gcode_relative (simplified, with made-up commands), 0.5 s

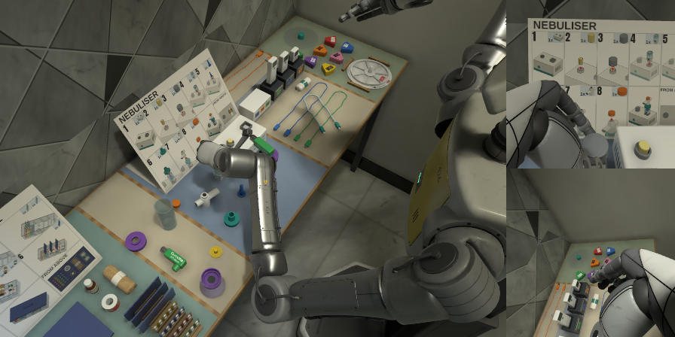R 413 -453 1305, 78 5 -63, -21 -92 -33, 104, tips 9 -10 133, 25 112 135, 7 113 135, -11 113 131. L 671 -99 975, 1 -57 -82, -100 -1 0, 16, tips 15 -27 134, 17 -69 135, 7 -49 68, -11 -47 60. Base. Camera 331 572 1915, 19 -56 -81, -94 -35 2

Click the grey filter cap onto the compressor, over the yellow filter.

T2 G91 G1 X7.8 Y-83.9 Z-10.1 A0.0 B-0.1 C-13.9 S0.7
